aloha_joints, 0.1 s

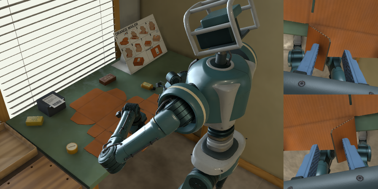R joints 26 40 -53 118 52 -81 58, 346 -101 78, 5 32 -95, 1 -95 -32, 44. L joints 38 43 -68 117 55 -74 67, 349 91 76, 5 -32 -95, 1 -95 32, 44. Torso joints 486. Base. Camera -379 972 1165, 50 -62 -60, -78 -63 0
[0.666, 0.746, -1.188, 2.044, 0.966, -1.284, 1.166, 0.40, 0.449, 0.698, -0.927, 2.066, 0.903, -1.413, 1.019, 0.40, 0.486, 0.000, 0.000, 0.000]

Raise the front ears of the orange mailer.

[0.607, 0.721, -1.185, 1.985, 0.962, -1.154, 1.117, 0.37, 0.405, 0.680, -0.939, 2.007, 0.914, -1.266, 0.969, 0.36, 0.487, 0.000, 0.000, 0.000]
